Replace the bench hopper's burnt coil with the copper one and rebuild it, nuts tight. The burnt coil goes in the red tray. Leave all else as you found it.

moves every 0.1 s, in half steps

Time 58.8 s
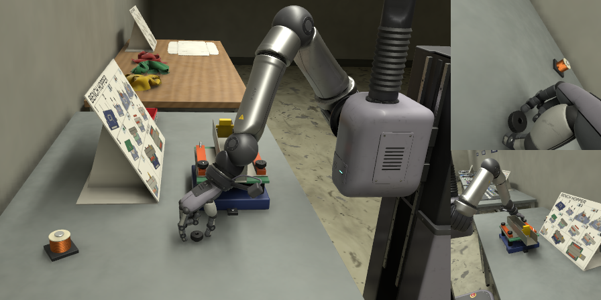C523 R488627445500600500406500465022t513515604i513564606m506536560r492534553e536527495

R500490500500506500500r500500502
R500478500500514500500e504494511
R500458500501526502500r500500501e503490522
R500442500500536500500e508486523
R502432499500544500500e515482518
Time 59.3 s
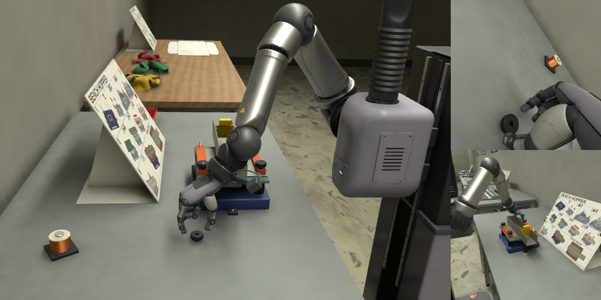C523 R487621445499600500403500477023t513515604i513564606m505536562r492534555e537525498

R502426499500548500500
R504426499500550500500
R502426499500550500500
R503428503500548500500
R503432508502548499500
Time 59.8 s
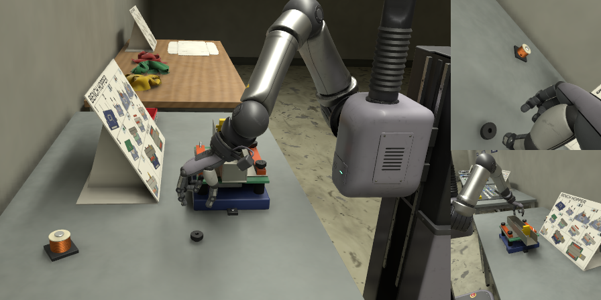C523 R487607445499600500400499509023t513515604i513564606m505536562r492534555e542522499

R503438514502548499500e511494501
R503446520500550500500e497498509
R501454529500550500500e494498513
R502462537500550500500e501496508
R502470546500550500500e506494506
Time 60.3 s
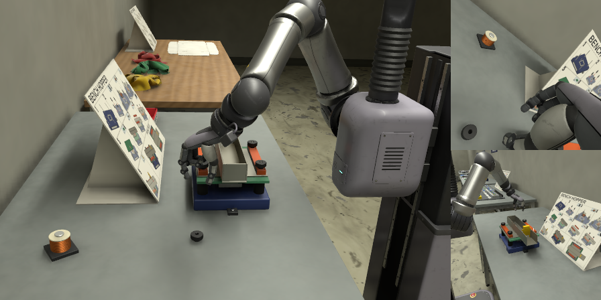C523 R488595450500600500412500547023t513515604i513564606m505536562r492534555e543520500

R503476554500550500500
R504484562500548500500
R504492568502548499500
R505496572502548499500
R505498572502550499500
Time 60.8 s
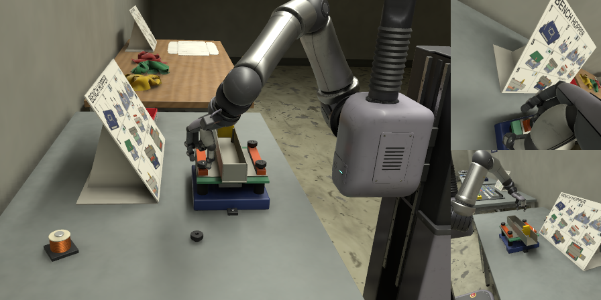C523 R488592463500600500433500575023t513515604i513564606m505536562r492534555e545519502

R506500574500550500500e501494521
R506500574500550500500
R504504568500548500500
R504510562502546499500
R504524549502536499500
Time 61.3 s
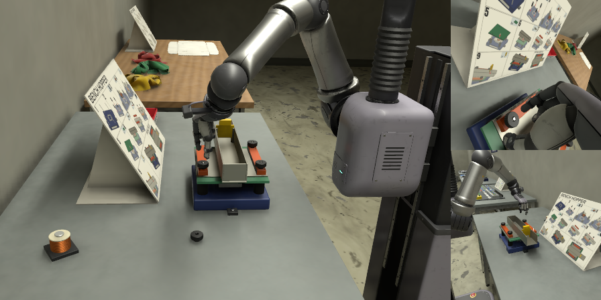C523 R489592478500600500464500593023t513515604i513564606m505536562r492534555e545517506

R504540537502524499500
R503552522e481512500
R502556512500504500500
R501542504
hold
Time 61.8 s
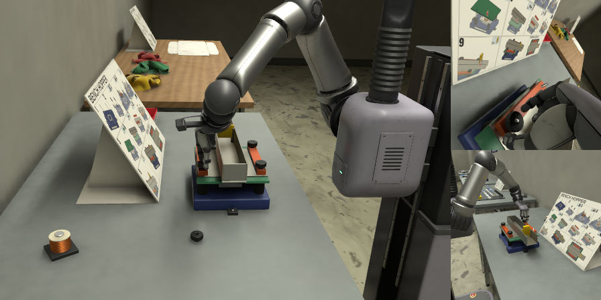C523 R490602483500600500474500596023t513515604i513564606m505536562r492534555e542520506

hold
hold
hold
R499498498500498500500t500505500i500494499
R499498498500494500500
R502498499500486500500i500494500
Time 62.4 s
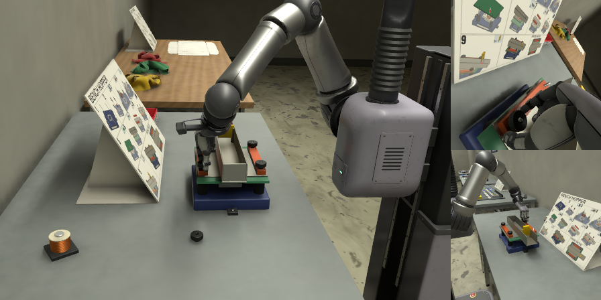C523 R489603483500600500473500596018t513518604i513560605m505536562r492534555e542520506

R504498501500474500500t500504500i500496500
R505500503500438500500i500496500
R503498503500398500500t500503500i500496500e531474568
R501498502500368500500t500501500
R501498502500354500500t502519494i503481493m500501499r500500499e512494639
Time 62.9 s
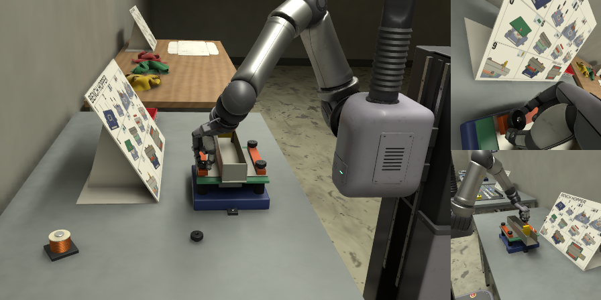C523 R490603484500600500429500571013t513521604i513557606m505536562r492534555e547516515

R500500500500352500500t504536483i507465481m501500498r500500497e500516660
R499500498498352501500t505542477i508462475m501500497
R499498498498358501500t503538480i507464478
R501498497498366501500t503536482i507466480m500500497r500500498e486572648
R499498498501376502500t502531486i506469484r500500498e475592635
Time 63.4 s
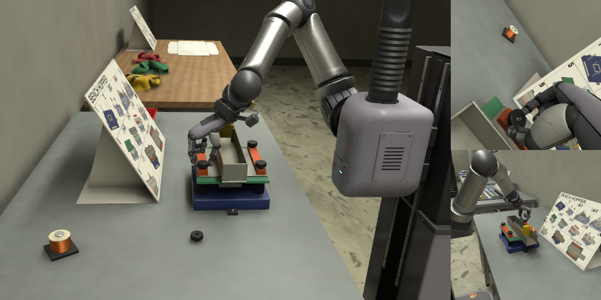C523 R489603484501600500403501474009t514524604i513555605m506536559r492534552e546523547

R499500498499382503500t501526490i505473488m500500497r500500498
R499500498498388501500t501519493i504479492r500500498
R499500498500388500500t500515495i502483494m500500497r500500498
R501500497500384500500t500512497i501486496r500500498
R501500497500376500500t502513496i500485495m500500498r500501498
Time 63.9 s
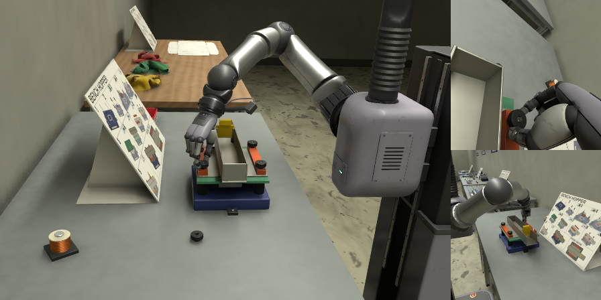C523 R489603483500600501454501411010t512523604i512555605m506536555r492534549e538544565

R501500497499366498500t502516495i503483494m500501498
R501500496497356499500i503481494e423564458
R503500495497350499500t501518494i504478492r500501499
R503500497497348499500t501521493i504475490m500501500
R506500498499348498500
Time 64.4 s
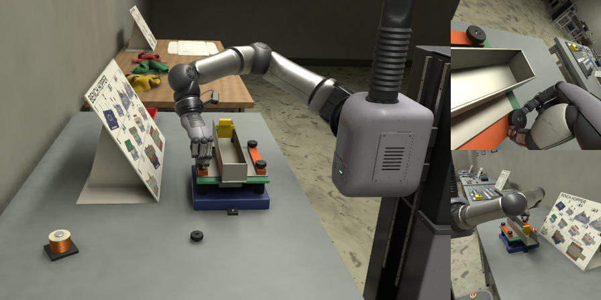C523 R489603483499600500551500414010t512524604i515556605m506537553r492536547e523557557

R507500502499370498500t502522492i502474489e443518411
R508498504501416497500t508527488i498469484
R506498504502460499500t512530486i498468482
Rt513529487i501470484
Rt513526490i502474488
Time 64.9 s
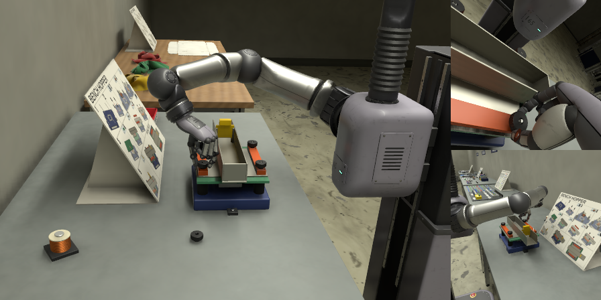C523 R489603483501600499590499456009t507524604i515554605m506538553r492536547e516559545

Rt513522492i502478491
R502498499500500500500t512517495i501484495
Ri501484494
Rt508517494
Rt505517494
